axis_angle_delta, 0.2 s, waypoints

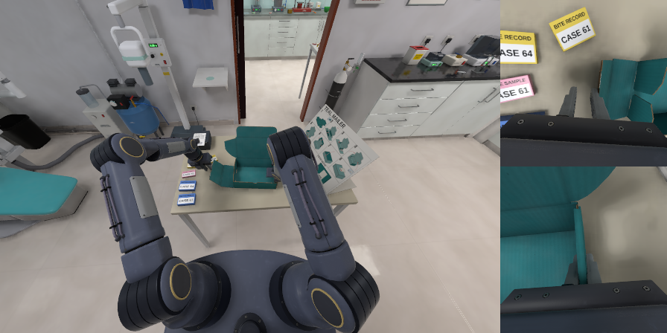R 598 -140 25, 53 -2 -85, -4 -100 0, 9. L 612 230 58, 16 -24 -96, -5 -97 23, 23. Base. Head 0 52. Camera 47 2 791, 62 0 -78, 0 -100 0

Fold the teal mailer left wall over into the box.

right position: 0.1 0.1 -0.9; rotation: -0.08 -0.97 -0.24 1.0; gripper: 0.0
left position: 0.0 -2.0 2.0; rotation: -0.97 0.15 -0.18 1.5; gripper: 2.3
base: 0.0 0.0 0.0
head: 0.1 0.0
